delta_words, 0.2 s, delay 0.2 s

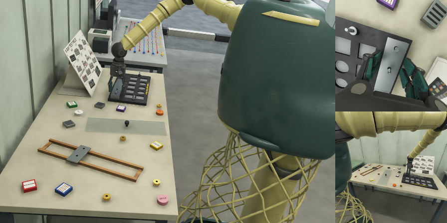R -192 780 1619, 0 100 0, -100 0 2, 59. Base. Camera 835, 6 48 87, 99 -13 0

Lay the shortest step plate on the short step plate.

R left 1 up 5 tipaway 0 open 1 B500500500
